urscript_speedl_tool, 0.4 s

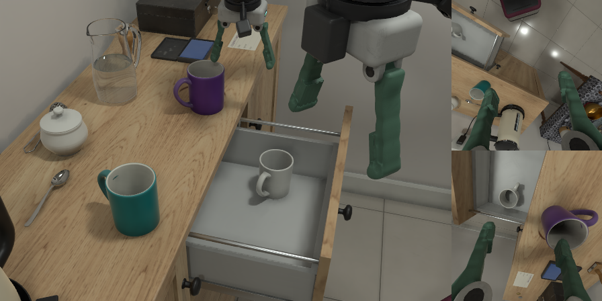R 32 492 908, 2 100 8, -97 0 26, 100. L 105 274 370, 0 100 0, 49 0 -87, 100. Camera 1421, 0 63 78, 100 0 0

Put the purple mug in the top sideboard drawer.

speedl(in_tool([0.014, 0.164, -0.018, 0.03, 0.17, 0.38]), a=5) # right
rq_move(0) # right
speedl(in_tool([-0.003, -0.001, 0.001, 0.00, 0.00, 0.00]), a=5) # left
rq_move(0) # left
